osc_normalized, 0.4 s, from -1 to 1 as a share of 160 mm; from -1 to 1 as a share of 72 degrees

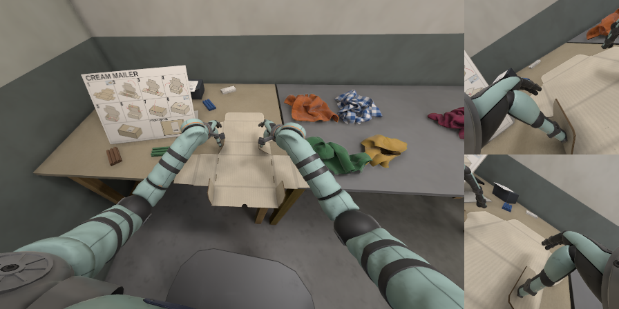R 643 -16 62, 22 32 -92, 95 14 27, 81, tips 13 -10 103, 18 89 104, 3 89 106. L 619 167 58, 24 -26 -94, -96 -20 -19, 81, tips 15 11 103, 18 -89 104, 3 -89 105. Base. Head 10 44. Camera 154 15 552, 59 12 -80, 17 -98 -3

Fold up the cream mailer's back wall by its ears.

[-0.014, 0.121, -0.179, 0.000, 0.000, 0.000, -1.00, 0.000, 0.000, 0.000, 0.000, 0.000, 0.000, 0.000, 0.000, 0.000, 0.015, -0.129, -0.178, 0.000, 0.000, 0.000, -1.00, -0.009, -0.003, -0.002, 0.000, 0.000, 0.000, 0.000, 0.000, 0.000, 0.000, 0.000, 0.000, 0.000, 0.000]
